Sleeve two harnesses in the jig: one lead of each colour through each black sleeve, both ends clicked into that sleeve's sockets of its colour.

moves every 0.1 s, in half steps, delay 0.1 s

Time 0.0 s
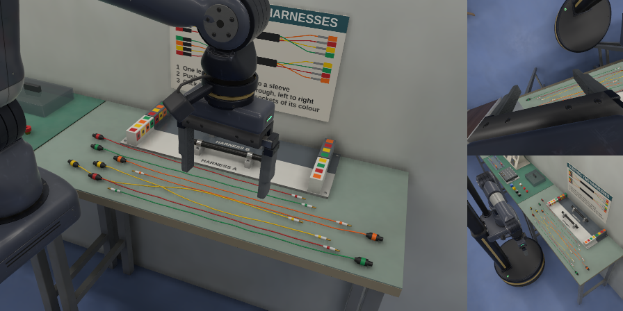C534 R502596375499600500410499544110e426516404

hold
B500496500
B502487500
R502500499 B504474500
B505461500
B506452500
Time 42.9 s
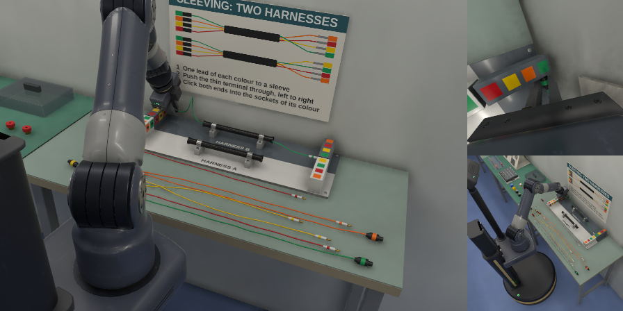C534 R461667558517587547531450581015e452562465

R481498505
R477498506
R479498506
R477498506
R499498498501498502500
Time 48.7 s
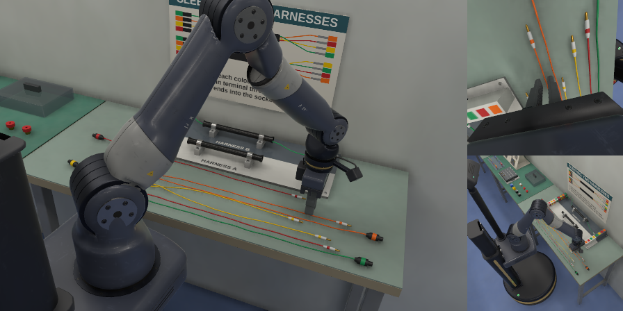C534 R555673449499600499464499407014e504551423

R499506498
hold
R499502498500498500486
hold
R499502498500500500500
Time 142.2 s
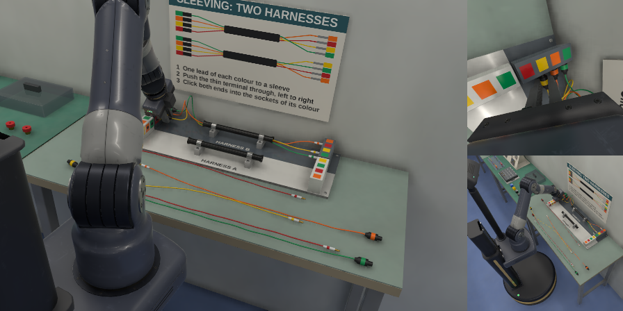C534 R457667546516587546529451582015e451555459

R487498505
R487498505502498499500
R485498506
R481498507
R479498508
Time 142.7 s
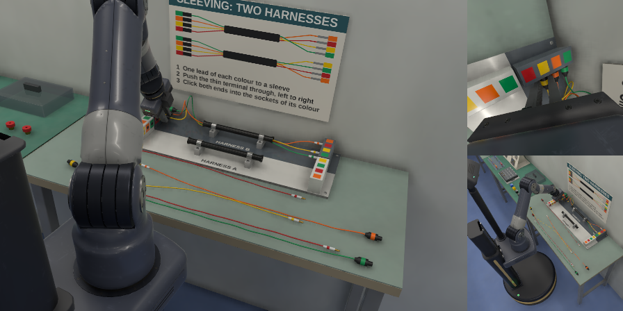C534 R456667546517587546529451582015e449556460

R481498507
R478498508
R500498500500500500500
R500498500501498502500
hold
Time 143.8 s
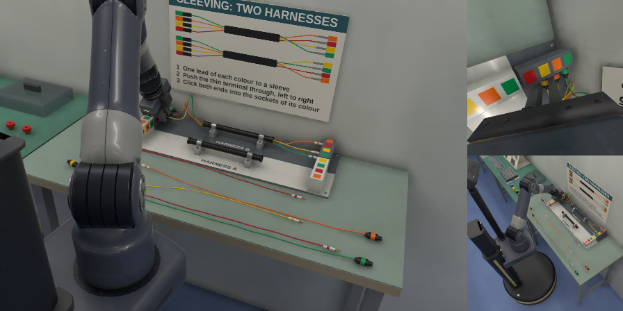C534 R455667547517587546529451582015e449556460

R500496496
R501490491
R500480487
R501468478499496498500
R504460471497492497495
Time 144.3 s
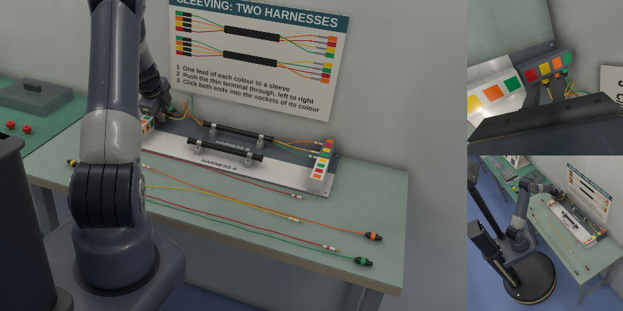C534 R455665545517587546529451582019e449554458

R515454460493482492500
R527456452488470485500
R543468448484456480500
R553480446481446477500
R561488445478440476500
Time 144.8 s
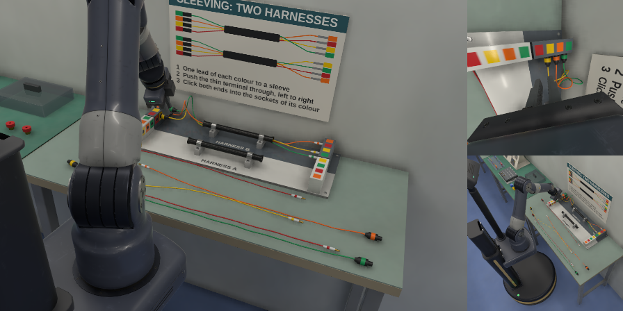C534 R460655535516589543504456590014e452545447

R561492445478436476500
R561496445479436478500
R561500445480436480500
R561502445480436482500
R561502445480434482500
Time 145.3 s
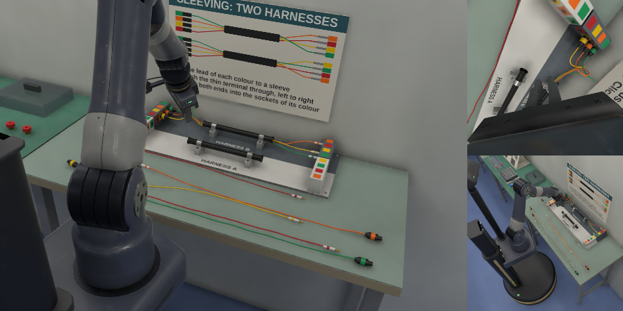C534 R476653520512593533445478580014e460541439

R560502448480434482500
R559502446481434484500
R561502445482434485500
R561502445482432487500
R560502448483432489500
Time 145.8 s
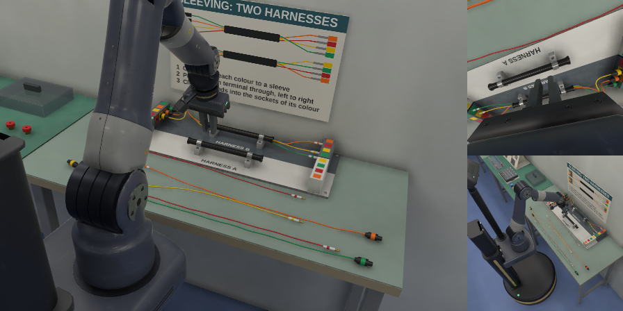C534 R493654506508597523406500533014e467539434

R561500445484432491500
R559500446486432490500
R560502448486432492500
R560504448485432495500
R561504447485432495500
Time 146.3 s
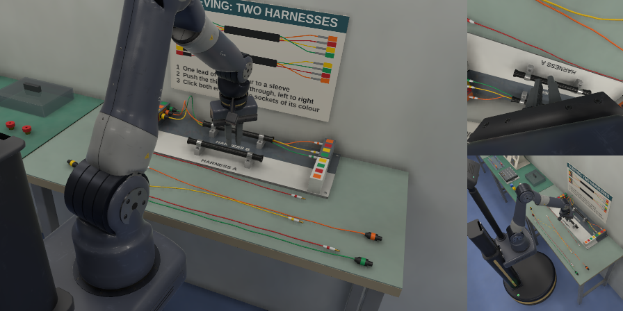C534 R509654491504599513405508469014e474539430

R561504445486430497500
R557506447487432499500
R553506453489438500500
R543504461491450499500
R530504472494464500500
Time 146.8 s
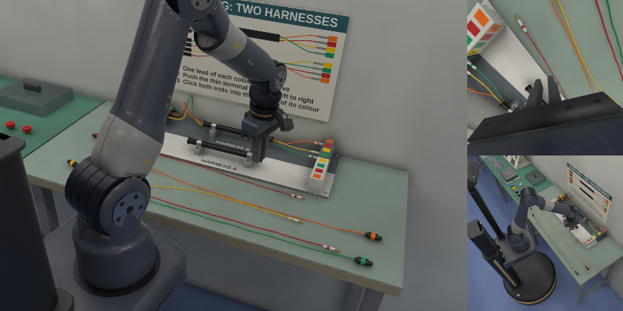C534 R525656478500600503442502419014e482541429

R517502483496478500500
R510500492497488499500
hold
hold
hold
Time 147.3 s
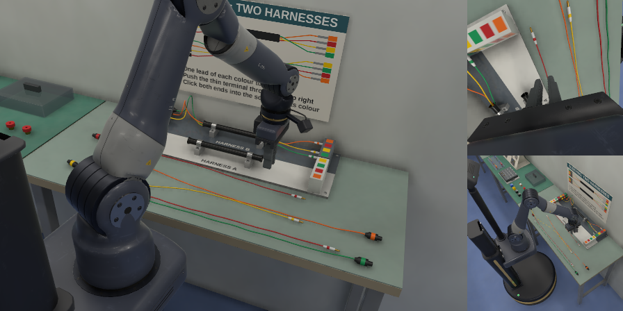C534 R530656473499600499459499409014e485542429

R501514497
R503530497
R505552496
R505566496
R503562497
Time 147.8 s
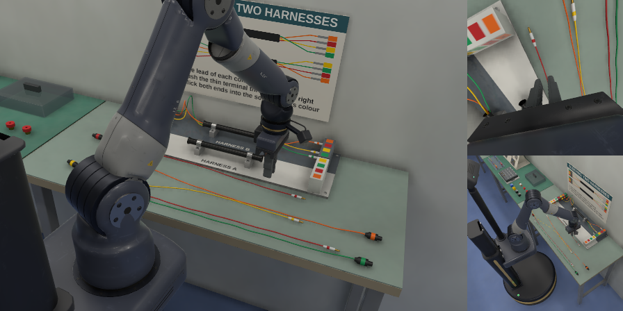C534 R531665473499600499459499409014e488545431

R501552497
R499534498
R500516500
R500504500
R500502500500500500486
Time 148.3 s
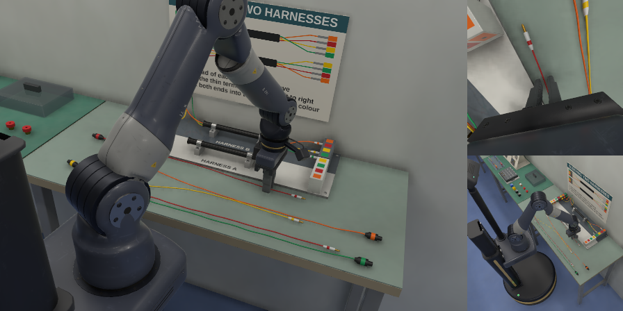C534 R531675473499600499459499409014e494550436

hold
hold
hold
hold
hold
R497490499498498494500
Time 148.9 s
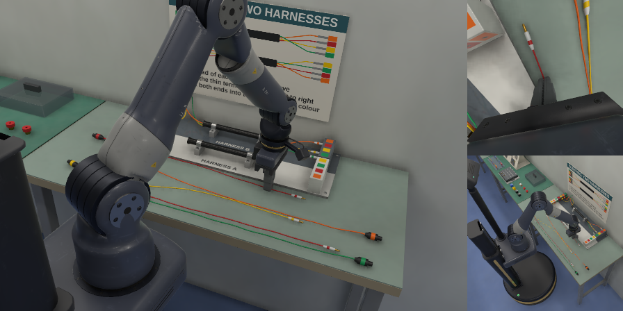C534 R531675473499600499459499409001e494550436

R494476502495494487500
R488458513494488477500
R477448525493478470500
R465442545493464469500
R457444561493454470500
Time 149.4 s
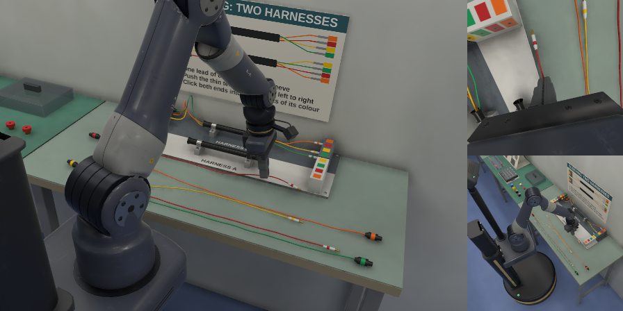C534 R528665477519598496472501404001e484545435

R451456580495446476500
R450472595496438484500
R449488604499434492500
R447500605501436497500
R438504604502442499500
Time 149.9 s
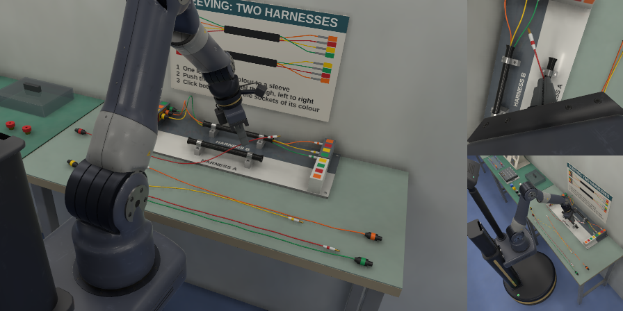C534 R514657502534594509527499404001e471543439

R427506597502454499500
R412506584501474504500
R394504571501494508500
R382500557499516513500
R376500546496532518500
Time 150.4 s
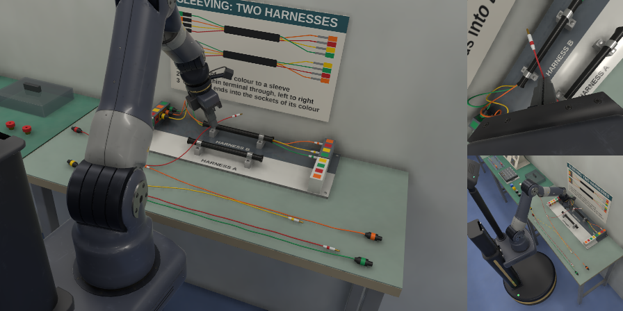C534 R490659525528595517550501414001e464548450

R380502538494544524500
R393504529493550526500
R414508521492546524500
R436510517493536522500
R462508512496524517500
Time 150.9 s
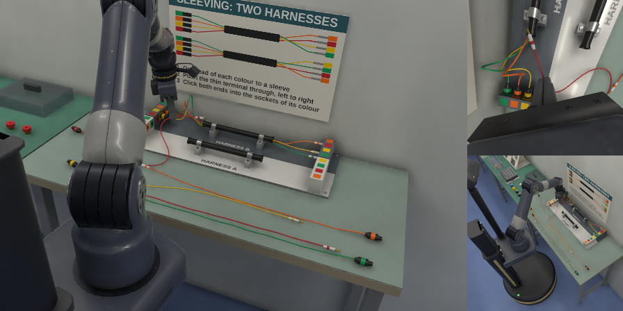C534 R462660535512599502513501401001e454556460

R481506505499514513500
R494502502
R500500500
hold
hold
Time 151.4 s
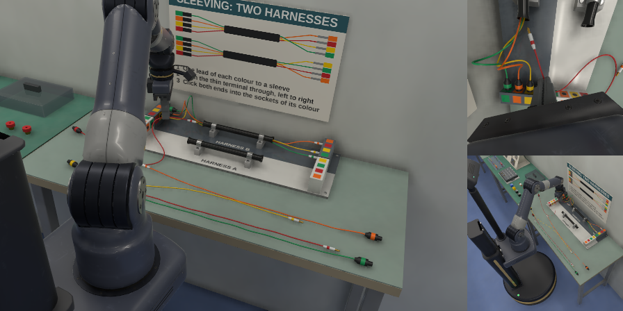C534 R457662536505600500504500400001e454559463

hold
hold
R503498497
R505498496
hold
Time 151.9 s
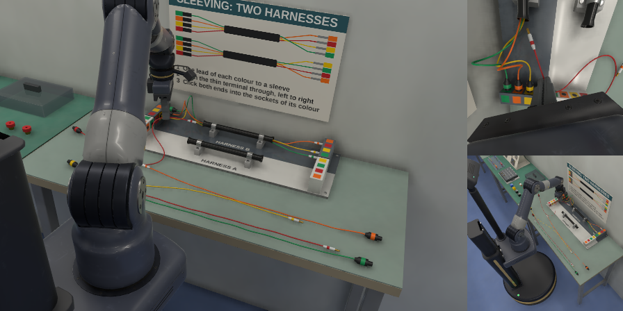C534 R458662536505600500504500400001e454559463

hold
hold
R506500500499500498500
R513500500
R522502501
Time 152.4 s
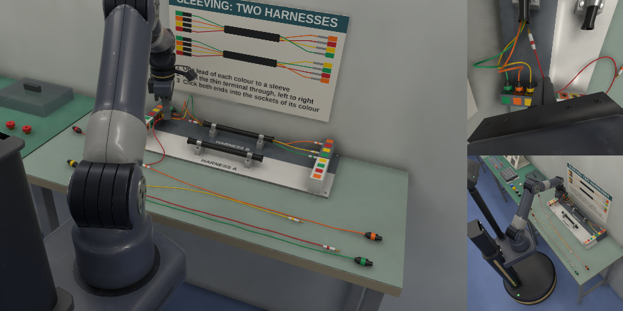C534 R459662536506600500504499400001e454559463

R528504500498498501500
R537508501500494504500
R541510502499492509500
R546510504500494513500
R550510507503498514500
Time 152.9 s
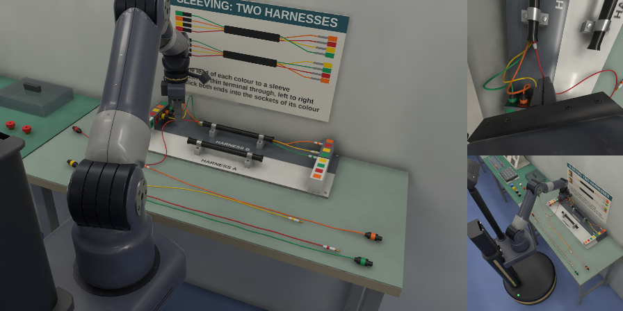C534 R468664537501600499508499400001e459561465

R553506506507508508500
R553502504511518502500
R545500500513522500500
R533500498510520498517
R516498498506510498500
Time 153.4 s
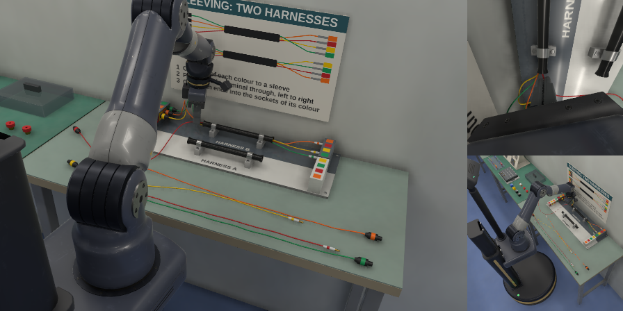C534 R481666539496600507496507400001e467562465

R506498498504504499500
hold
R499496496
R498486494
R492474490
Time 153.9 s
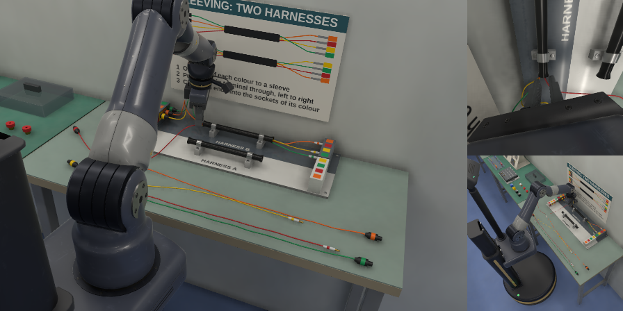C534 R482666539497600509493509401018e468561464

R473464478497496499500
R451460467497490499500
R427464465493474498500
R415472472488460496500
R423482482488460496500
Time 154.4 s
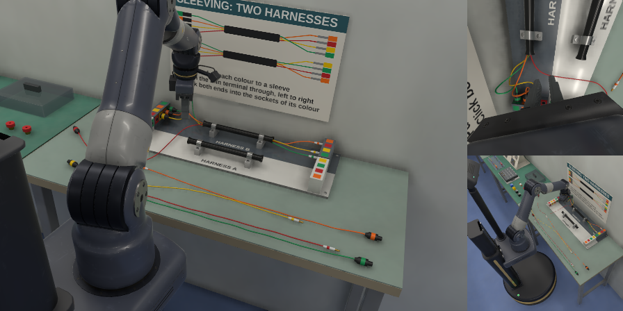C534 R469657532498600505507505400018e462554458

R448488487490470497500
R474494493494482500500
R492496496498494501500
hold
hold
R502502495500490500500
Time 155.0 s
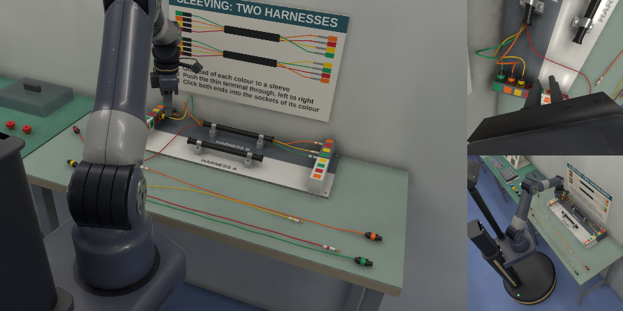C534 R460655530499600499526499403018e456553457

R505508490500476500500
R508514482500458500500
R511518477503442501500
R512520474503432501500
R511524472502430499500
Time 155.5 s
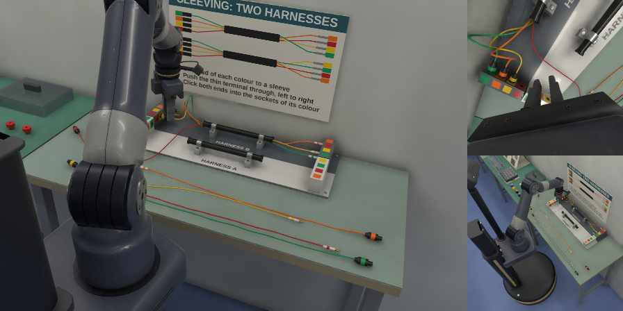C534 R461658527499600499554500416018e457553457

R511530472502434499500
R511536477500444500500
R507546485500462500500
R503550490500480500500
R500538496500492500500
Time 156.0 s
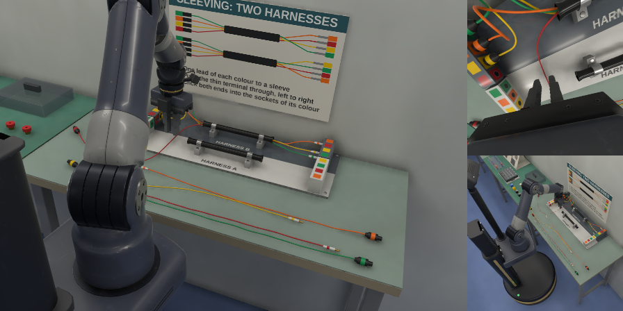C534 R464667522499600499590501456018e458554457

R501522497
R501510497
R501502497502500499482
hold
hold
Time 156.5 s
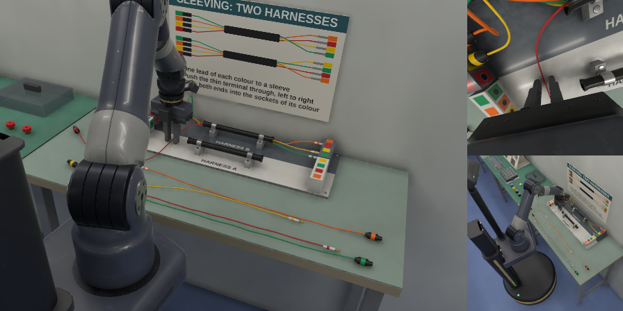C534 R464673521499600500591500459014e459556460

hold
hold
hold
R494492502498510501500
R491482505498522501500
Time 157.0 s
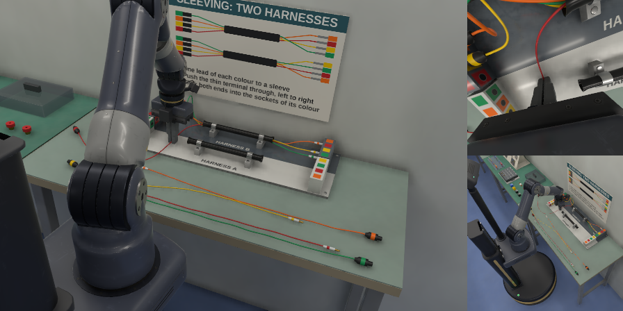C534 R464673521500600499591500459001e459556460

R485472512499538503500
R479466518497554503500
R479470523495560504500
R484478525498560505500
R502488527500548504500
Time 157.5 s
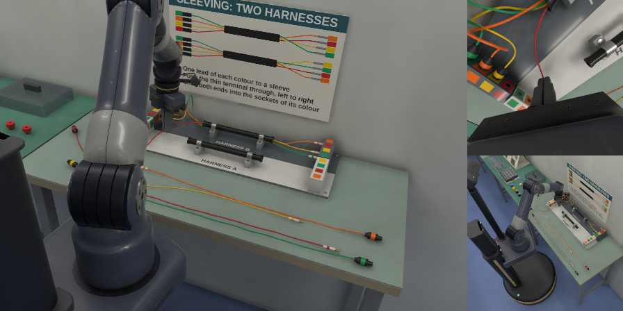C534 R459666526497600497565500424001e457556460

R521496528499532503500
R540500528498522501500
R553500527500518500500
R560502525500522500500
R560502523502530499500
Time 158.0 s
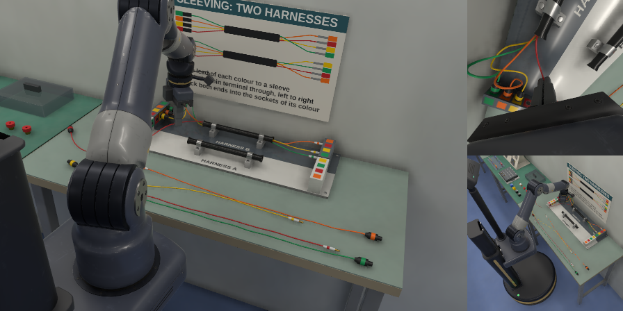C534 R468665534495600497541500409001e461561464

R556502518508536499500
R554500512512540498500
R541498506512534498500
R527500503509524497517
R513500500506512498500
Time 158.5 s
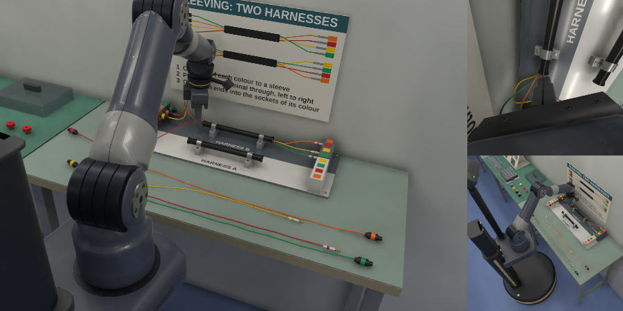C534 R481666538496600506510506401001e468563465

hold
hold
R500496494
R499488492
R494476489
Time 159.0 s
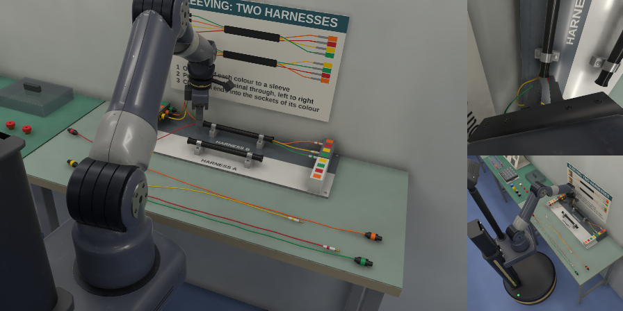C534 R482666538497600508507508401018e468562464

R471464481500498500500
R448456470497492499500
R424458468492482496500
R412470471490476495500
R427482480490478497500
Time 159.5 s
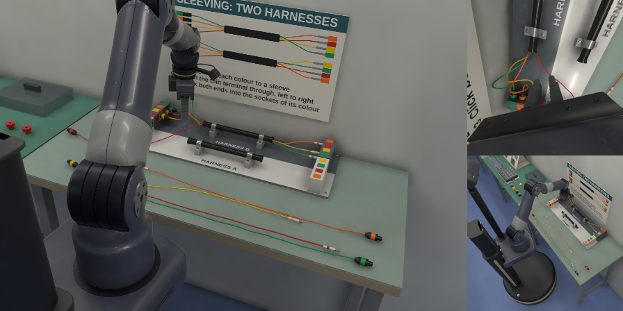C534 R469657533499600504516504401018e462555458

R453488488493484498500
R476494494496492500500
hold
hold
hold
R504506494501488502500
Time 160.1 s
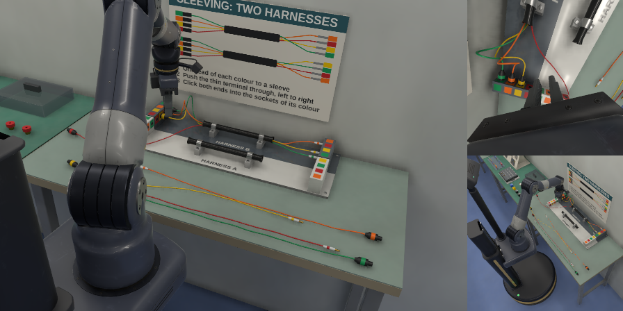C534 R460655531500600499526499403018e456553457

R508518488501474502500
R516536481500458500500
R519550478500448500500
R515558482500458500500
R508558488500474500500
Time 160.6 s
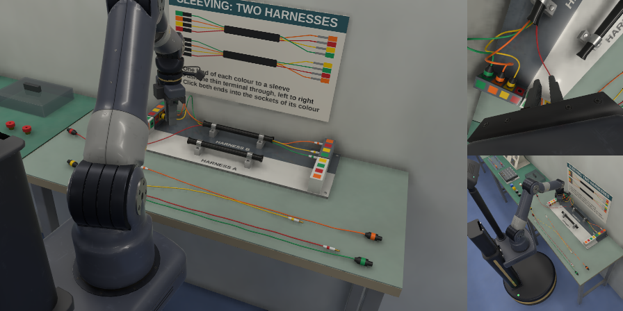C534 R463662527499600499553500415018e458555459

R504546494
R501526497
R501510497502500499500
R501502497502500499482
hold
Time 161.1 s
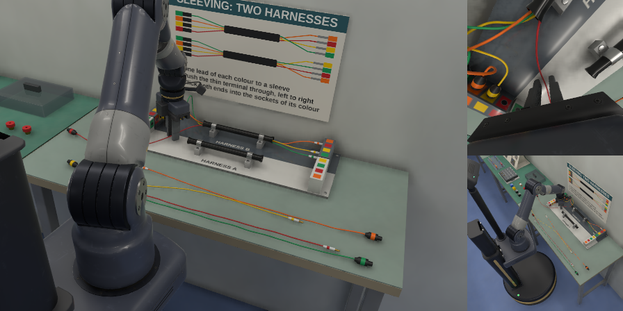C534 R464673526499600499562500422018e459558462

hold
hold
hold
hold
R498488505499508503500
